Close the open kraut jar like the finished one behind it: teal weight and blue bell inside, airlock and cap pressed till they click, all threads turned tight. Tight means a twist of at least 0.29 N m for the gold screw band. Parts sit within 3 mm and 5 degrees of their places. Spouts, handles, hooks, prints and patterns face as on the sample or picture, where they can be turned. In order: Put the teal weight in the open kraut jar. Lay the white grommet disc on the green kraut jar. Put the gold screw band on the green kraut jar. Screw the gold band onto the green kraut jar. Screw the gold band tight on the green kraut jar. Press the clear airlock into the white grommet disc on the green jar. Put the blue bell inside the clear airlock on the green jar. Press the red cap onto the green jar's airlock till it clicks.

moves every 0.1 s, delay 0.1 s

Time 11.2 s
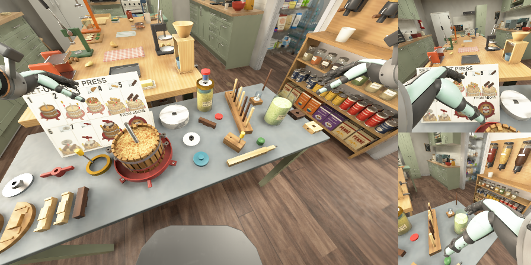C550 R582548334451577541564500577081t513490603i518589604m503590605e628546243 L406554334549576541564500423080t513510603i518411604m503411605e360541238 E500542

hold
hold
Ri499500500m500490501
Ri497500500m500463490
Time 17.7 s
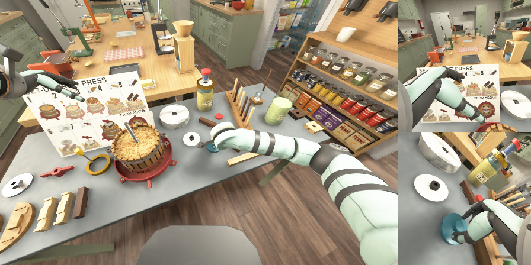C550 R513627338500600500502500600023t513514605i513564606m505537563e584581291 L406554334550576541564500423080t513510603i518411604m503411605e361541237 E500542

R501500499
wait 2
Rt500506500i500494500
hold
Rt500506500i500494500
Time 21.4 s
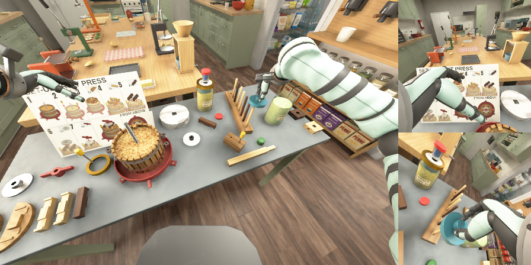C550 R557577361500600499511501599010t513523604i514554605m505537553e604554286 L406554334550576541564500423080t513510603i518411604m503411605e360541237 E500542

R546493522
R546493522501502499500
R545494522
R544494522500502500500
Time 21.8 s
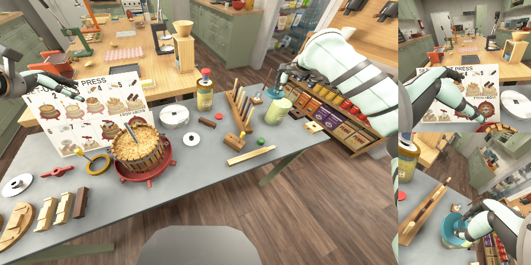C550 R580575372500600500514500599010t513523604i514554605m505537553e606553284 L406554334549577541564500423080t513510603i518411604m503411605e360541237 E500542

R543494522
R537499518501501499500t503517495m500501499
R526508513501501499500
R515513507
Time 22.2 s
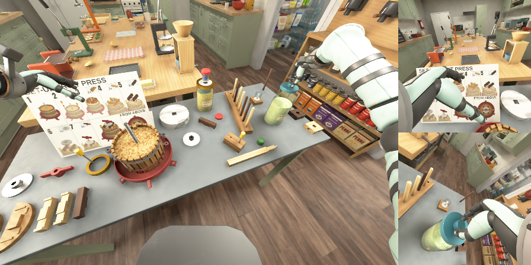C550 R595575380500600499515501599010t513523604i514554605m505537553e603552287 L406554334549577541564500423080t513510603i518411604m503411605e360541237 E500542

R506513502
R501509500
R499503499
hold
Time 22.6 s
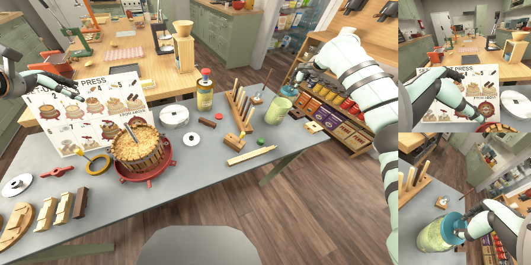C550 R598580382500600500516500599010t514523604i514554605m505538552e602554287 L406554334549577541564500423080t513510603i518411604m503411605e360541237 E500542

hold
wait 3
R499498498
hold
hold
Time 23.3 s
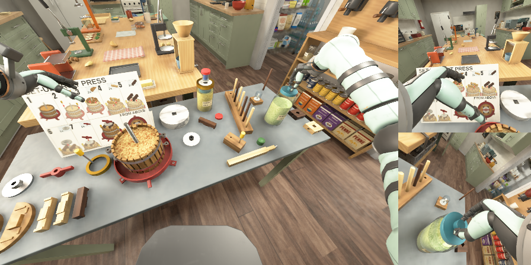C550 R597580382500600500516500599010t514523604i514554605m505538552e603554287 L406554334549577541564500423080t513510603i518411604m503411605e360541237 E500542

hold
R502502500
R503507501500500499500
R503513501
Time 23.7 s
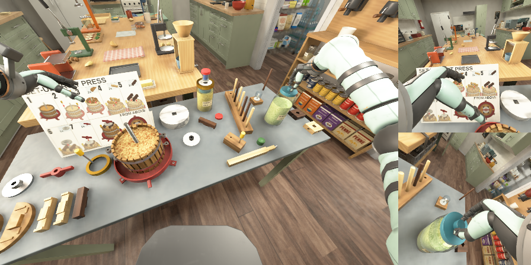C550 R598582382500600500516500599010t514523604i514554605m505538552e602555287 L406554334549577541564500423080t513510603i518411604m503411605e360541237 E500542

R502517500
R501517499
R500516498
R500512498
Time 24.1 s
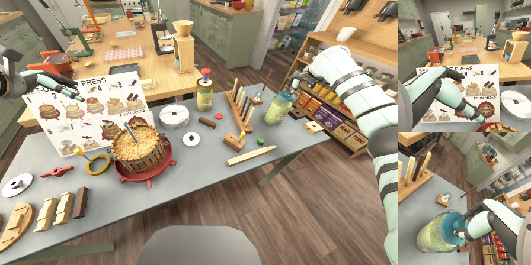C550 R599589382501600500516500599010t514523604i514554605m505538552e602558287 L406554334549577541564500423080t513510603i518411604m503411605e360541237 E500542

R500508498
R499505499
R500504499
R500502499
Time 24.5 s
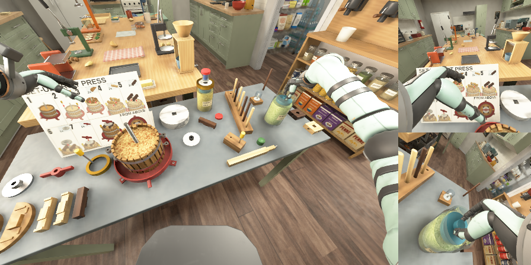C550 R598594382501600500515500599010t514523604i514554605m505538552e602561286 L406554334549577541564500423080t513510603i518411604m503411605e360541237 E500542

hold
R500498498
hold
Rt501513496i501488496
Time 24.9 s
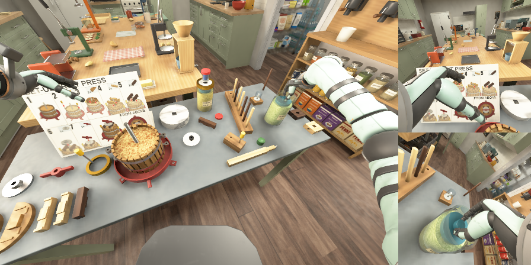C550 R598595382501600500516500599010t514523604i514554605m505538552e602561286 L406554334549577541564500423080t513510603i518411604m503411605e360541237 E500542

Rt500504499i500496499
Rt500499500i500501500
Rt500499500
Rt500498500i500502500
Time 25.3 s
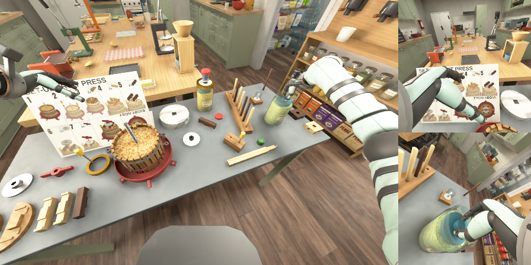C550 R598595382501600500516500599012t514522605i513555605m505538552e602561286 L406554334549577541564500423080t513510603i518411604m503411605e360541237 E500542

Rt500498500i500502500
hold
Rm500500501
Ri500501500m500499505
R500493499t499500500m500498506
R500486499i499501500m500499506
R501479498m500500505
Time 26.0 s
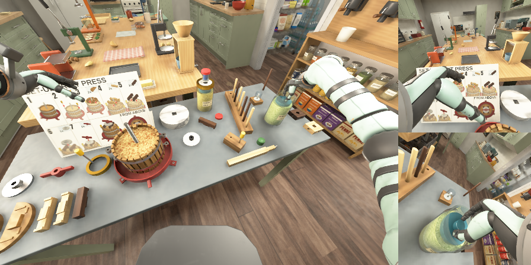C550 R598594382501600500516500599015t514520605i513558605m505537556e602560286 L406554334549577541564500423080t513510603i518411604m503411605e360541237 E500542

R500475498m500500504
R500479498m500500502
R500484499m500500502
R500491499
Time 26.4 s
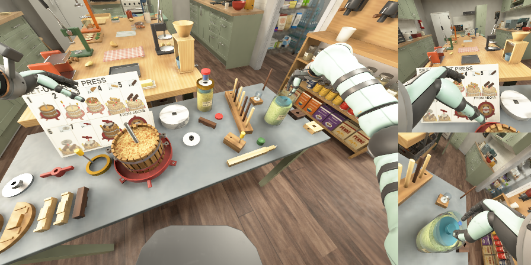C550 R599584382501600500515500599015t513520605i513559605m505536561e602556287 L406554334549577541564500423080t513510603i518411604m503411605e360541237 E500542

hold
hold
R500492498t500498500i500502500
R497485498501501500500t500494500i500507500
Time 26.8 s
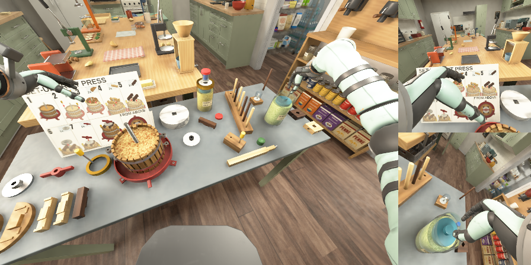C550 R598583382501600500516500599015t513520605i513559605m505536562e602555288 L406554334549577541564500423080t513510603i518411604m503411605e360541237 E500542

R488482495501502502500
R478483491501502504500
R466491487502502506500
R457501485503503507500
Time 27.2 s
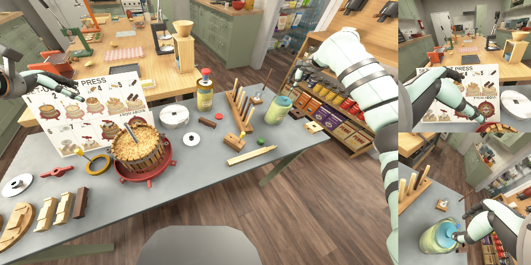C550 R591576380497600502518499598024t513514605i513565606m505536563e604554286 L406554334549577541564500423080t513510603i518411604m503411605e360541237 E500542

R453507483502504508500
R451509482502504508500
R449508483502504508500
R449508483502504509500
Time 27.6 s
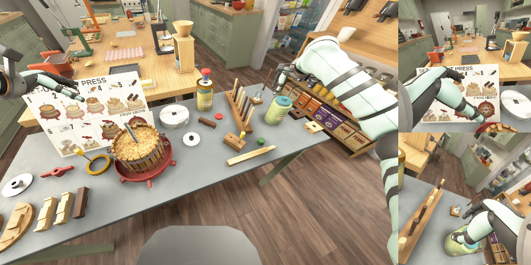C550 R573579374488599506523497597025t513514605i513566606m505536563e605558285 L406554334549577541564500423080t513510603i518411604m503411605e360541237 E500542

R450509482503503509500
R451509482503503508500
R450508483502504508500
R450508483502504508500
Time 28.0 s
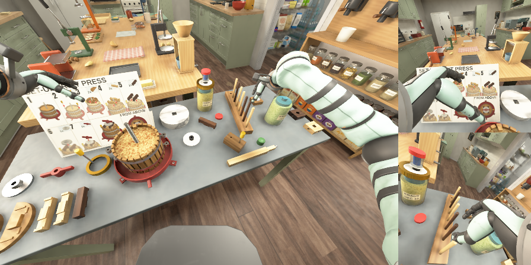C550 R550583367477597511529496596025t513514605i513566606m505536563e602563286 L406554334549577541564500423080t513510603i518411604m503411605e360541237 E500542

R450507483502503508500
R451508482502503509500
R451508482503504509500
R451508483503504508500
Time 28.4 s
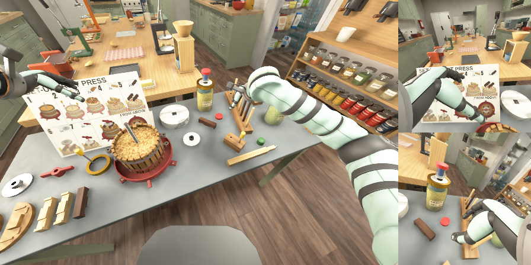C550 R525588359465592517536497593025t513514605i513566606m505536563e591571292 L406554334549577541564500423080t513510603i518411604m503411605e361541237 E500542

R451508483503504508500
R451510483503504508500
R453516483503504509500
R457523484503504510500
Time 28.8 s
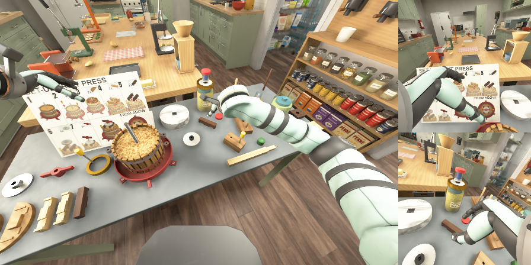C550 R502593353455586524542497591025t513514605i513566606m505536563e577579295 L406554334549577541564500423080t513510603i518411604m503411605e361541237 E500542

R465531487503504510500e477525493
R474537490503504509500e484524490
R485538492502503506500e490521489
R493533495501502504500e496516491
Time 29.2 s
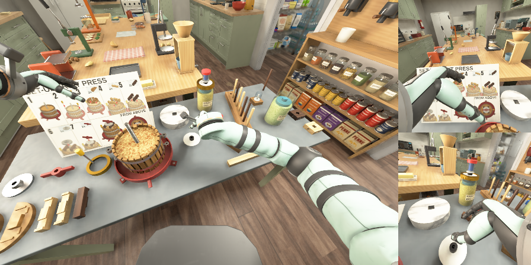C550 R487608348446579530548500588025t513514605i513566606m505536563e569590291 L407554334549577541564500423080t513510603i518411604m503411605e361541237 E500542

R497524498
R500515499501500501500
R501507499
hold
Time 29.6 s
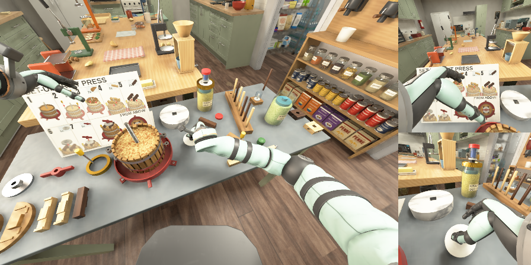C550 R486617348444577531549500587025t513514605i513566606m505536563e569593289 L407554334549577541564500423080t513510603i518411604m503411605e361541237 E500542

hold
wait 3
R502498499
hold
hold
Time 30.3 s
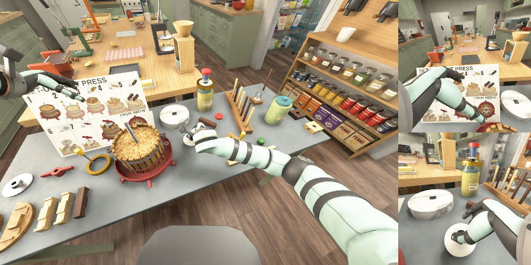C550 R486618348444577532549500587025t513514605i513566606m505536563e569593289 L407554334550576541564500423080t513510603i518411604m503411605e361541237 E500542

hold
R502505500t500501500i500498500
R502512501
R502517501
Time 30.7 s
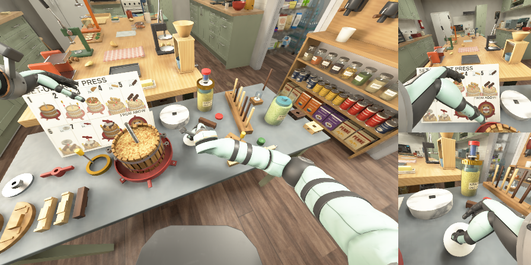C550 R486621348444577532549500587023t513514605i513565606m505536563e569594288 L407554334550576541564500423080t513510603i518411604m503411605e361541237 E500542

R502520500e500503497
R502518499
R502512499
R501505499
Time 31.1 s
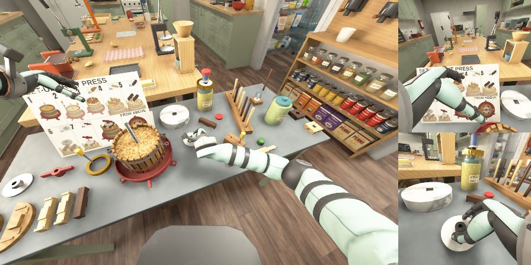C550 R487629348444577532549500587023t513515605i513564606m505536563e569596287 L407554334549576541564500423080t513510603i518411604m503411605e361541237 E500542

hold
hold
Rt499505500i500494500
hold
Ri500494500
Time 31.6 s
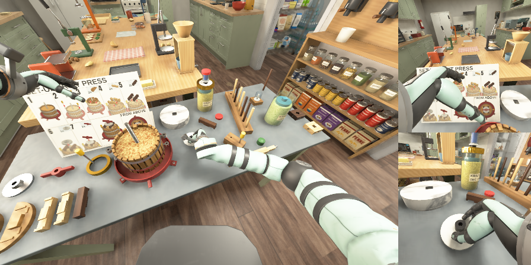C550 R487629348444577532549500587020t513516605i513562606m505536563e569596287 L407554334550576541564500423080t513510603i518411604m503411605e361541237 E500542

Rt500505500i500494500
Ri500494500
Rt499505500i500494500
Rt499505500i500493500
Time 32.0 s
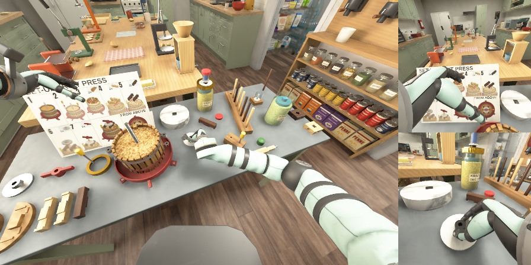C550 R487629348444577532549500587012t513521605i513555606m505536563e569596286 L407554334550576541564500423080t513510603i518411604m503411605e361541237 E500542

Rt500503499i501495499
Rt500509497i501490496m500500498
Rt501516495i502485494m500500497
Rt501513496i502489496
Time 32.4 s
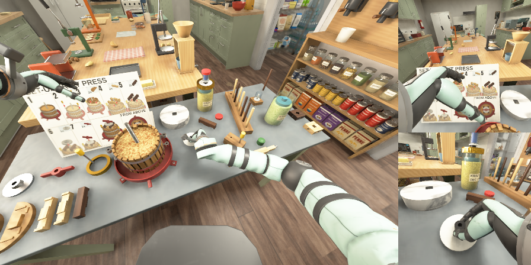C550 R487629348444577532549500587010t513522604i513552605m505536561e569596286 L407554334550576541564500423080t513510603i518411604m503411605e361541237 E500542

Rt500508498i501494498m500500497
Rm500500497
Ri501493498
Rm500500497
R501495499
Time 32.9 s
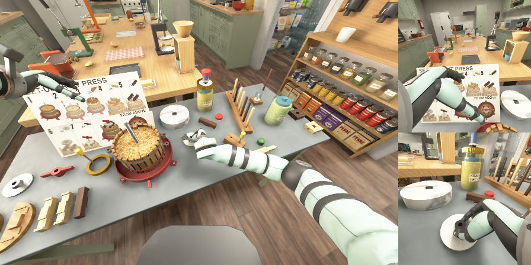C550 R487629348444577532549500587010t513522604i513553605m505536557e569596286 L407554334550576541564500423080t513510603i518411604m503411605e361541237 E500542

R501489499
R501479499m500500498
R501470499500501500500e500491507
R503461500500504500500e498489509
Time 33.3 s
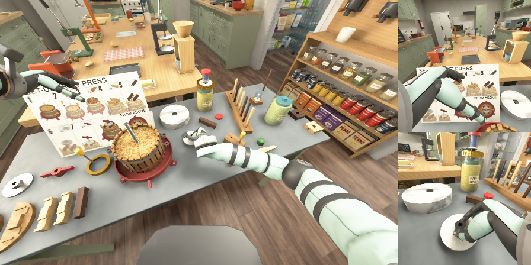C550 R487623348444577532549500587010t513522604i513553605m506537555e569594288 L407554334550576541564500423080t513510603i518411604m503411605e361541237 E500542

R507453501500507500500e495491508
R512449502500509500500t501509498i501491497m500501499e490499503
R518449504500511500500t501511498i501489497e485506499
R526453506500513500500t501512497i502487496m500501499e482511495
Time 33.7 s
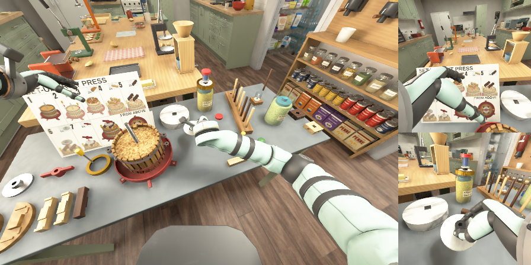C550 R491603350448577538559500581010t513522604i513553605m506537554e566593289 L407554334550576541564500423080t513510603i518411604m503411605e361541237 E500542

R534458508500513500500t501514496i502486496e487507496
R540465510500513500500t502515496i503485495e491505497
R545472512501513500500t502516495i503484494e495506497
R549480513501512500500e505502498
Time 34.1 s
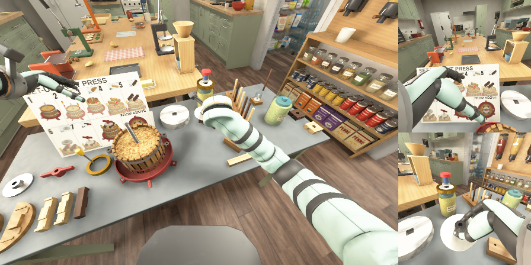C550 R506586354455577546573501569010t513523604i513553605m506538553e562596288 L407554334550576541564500423080t513510603i518411604m503411605e361541237 E500542

R551486514500512500500e515497499
R553491514500511499500e521495500
R553494514500510499500e525495499
R552494514500510500500t501514496i501487496e525493499
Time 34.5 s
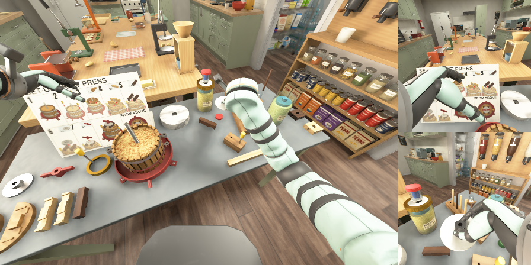C550 R529581361464577553583501556010t513522604i514553605m506538553e570595287 L407554334550576541564500423080t513510603i518411604m503411605e361541237 E500542

R552494515501510500500t501509498i501492498m500500499e525491498
R552495514501510500500t501507498i501493498e525491498
R552494514500510500500i501492498e524489498
R553494514500510500500i501492498m500500501e523488498
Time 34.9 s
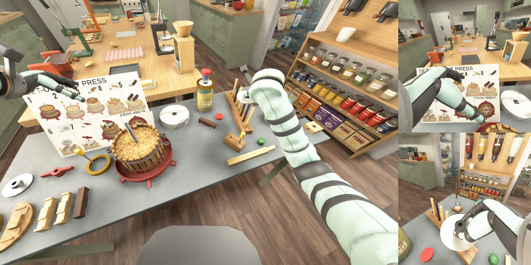C550 R552579368472576558590501543011t514522604i513553605m506538552e581591286 L406554334550576541564500423080t513510603i518411604m503411605e360541237 E500542

R552494514500509499500t501508499e522487498
R551495514500509499500t501510498i502490497e520486499
R552494514501510500500t501512497i502488496e518485499
R551494514501510500500t501513497i502487496e516484500
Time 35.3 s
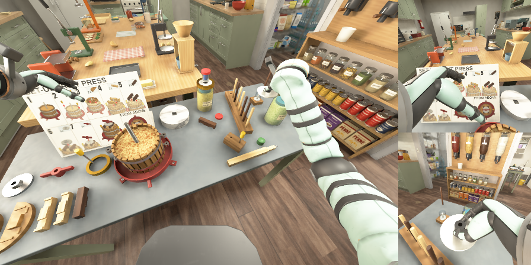C550 R575577375481577561595501530011t514522604i513553605m506538553e590584285 L406554334550576541564500423080t513510603i518411604m503411605e360541237 E500542

R550494513501509500500t501515496i502486495m500500499e513483501
R544499511500508500500t501517495i502484494e511486500
R533508509500506500500t501516495
R520514505
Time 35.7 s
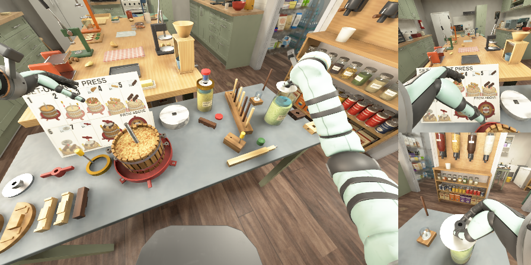C550 R595577381488577563598501517010t514522604i513553605m506538553e595579285 L406554334549577541564500423080t513510603i518411604m503411605e360542237 E500542

R509514501501501499500
R502510499t501514496i502487496
Rt500509498i501492498
Rt500507498i501493498
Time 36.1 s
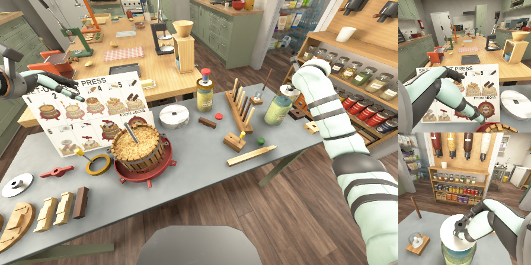C550 R599582382490577564599500516010t514522604i513553605m506538552e596580284 L406554334549577541564500423080t513510603i518411604m503411605e360541237 E500542

Rm500500501
R500499499
R500501499
R500506499500500499500
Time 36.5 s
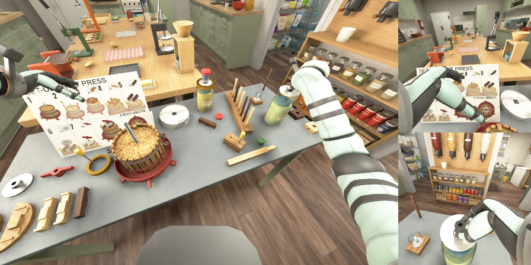C550 R599583382490576564599500516011t514522604i513553605m506538553e596581283 L406554334549577541564500423080t513510603i518411604m503411605e360541237 E500542

R500508499
R501507499500501499500
R500507499
R500506499
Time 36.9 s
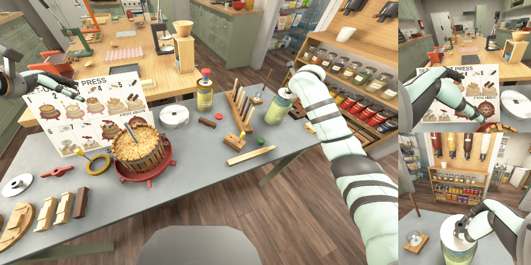C550 R599586382491577564599499515011t513522604i513553605m506538553e596582283 L406554334549577541564500423080t513510603i518411604m503411605e360541237 E500542

R500504498
hold
hold
hold
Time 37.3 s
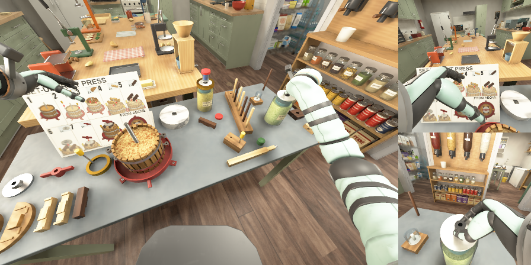C550 R599588382491577564599499515011t513522604i513553605m506538553e596583282 L406554334549577541564500423080t513510603i518411604m503411605e360541237 E500542

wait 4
Rt500504499i500496499
Rt499500500i500499500
Rt500499500i500501500
Rt500498500i500502500
R500499499t500498500i500502500
Rt500497500i500503500
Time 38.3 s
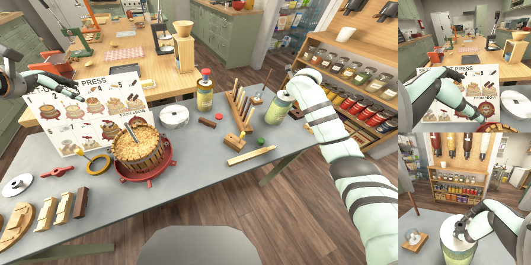C550 R599588382491577564599499515015t513520604i513556606m506538553e596583282 L406554334549577541564500423080t513510603i518411604m503411605e360541237 E500542

Rt500494500i500507500m500500502
Rt500493500m500500505
Rt499494500
Rt499495500m500500505
R500495499t499497500m500499504
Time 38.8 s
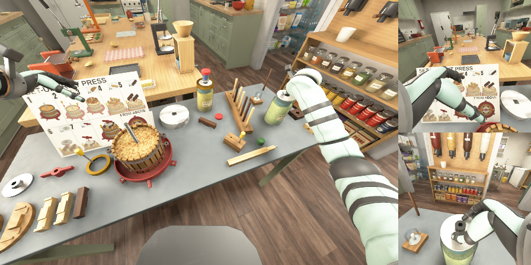C550 R599588382491577564599499515024t513513604i513562606m506537558e596583282 L406554334549577541564500423080t513510603i518411604m503411605e360541237 E500542

R500490499m500499504
R500481498500499500500t500502500
R500473496t500505500e502489505
R498469488500496500500
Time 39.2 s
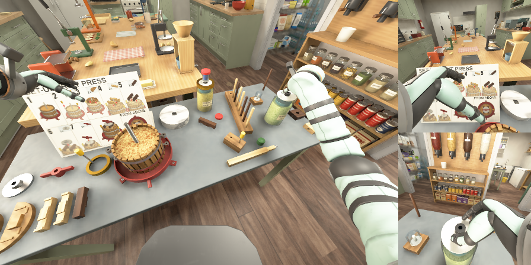C550 R598583381491577563599499516025t513512604i513562606m506536562e596580284 L406554334549577541564500423080t513510603i518411604m503411605e360541237 E500542

R495470476500490500500
R492474467500485500500
R491479463500483500500
R490483463500482501500e521503477
